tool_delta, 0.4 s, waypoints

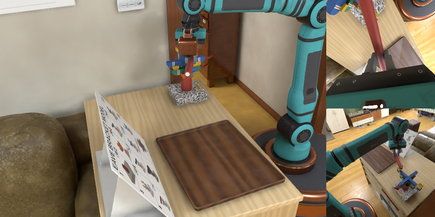R 80 500 1160, 0 100 -1, 98 0 -18, 22. Camera 764, -3 53 85, 100 6 0

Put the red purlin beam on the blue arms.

R642465488500501449492
